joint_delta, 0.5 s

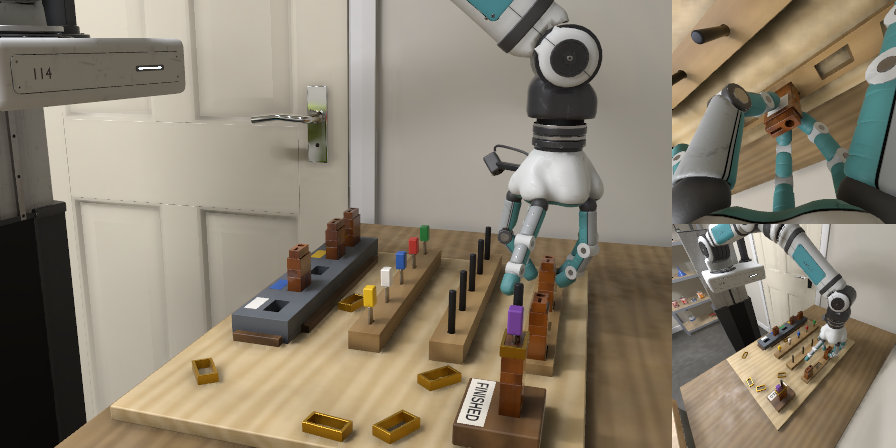R joints -17 68 62 0 50 9, 709 203 72, 0 0 -100, 99 14 0, 24, tips 0 -21 146, 113 -37 129, 12 16 147, -12 16 147, -112 -37 129. Torso joints 809. Base. Camera 853 -639 343, -44 86 -25, 89 46 -1

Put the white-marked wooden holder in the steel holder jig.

R501470520500509499477t500506498i499500501m495493498r504493498l500500500 B500500500
